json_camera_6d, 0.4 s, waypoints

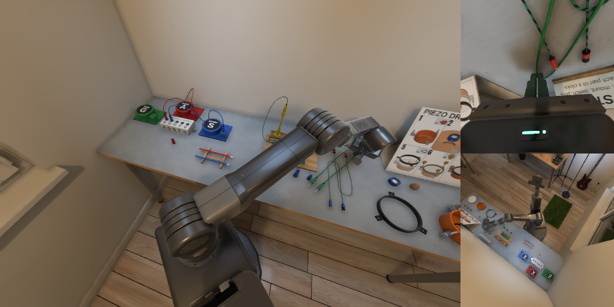R 638 -3 838, 32 22 92, -79 -48 39, 3. Base. Head -30 52. Camera 689, 0 -62 -79
{"arm": {"position": [0.638, -0.003, 0.838], "rotation": [-0.532, 0.846, -0.024, -0.786, -0.483, 0.386], "gripper": 0.003}, "base": [0.000, 0.000, 0.000], "head": [-0.518, 0.906]}

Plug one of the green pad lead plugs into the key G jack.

{"arm": {"position": [0.672, 0.009, 0.787], "rotation": [-0.562, 0.825, 0.049, -0.739, -0.528, 0.419], "gripper": 0.000}, "base": [0.000, 0.000, 0.000], "head": [-0.518, 0.906]}
